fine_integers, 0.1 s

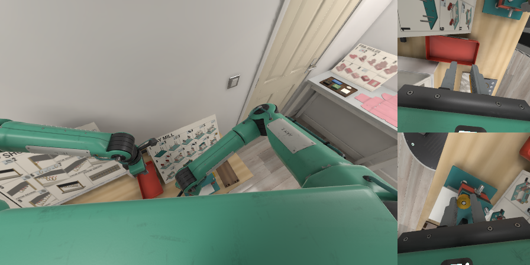R 274 34 125, 0 0 -100, 47 88 0, 24. L 354 228 258, 1 -2 -100, -92 -40 0, 26. Base. Camera 128 -1 839, 58 -4 -82, -6 -100 0
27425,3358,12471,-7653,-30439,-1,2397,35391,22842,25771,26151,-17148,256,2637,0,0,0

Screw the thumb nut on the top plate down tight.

27563,3158,12506,-15259,-27439,140,0,35395,22794,25754,26157,-17162,243,2637,2,4,1
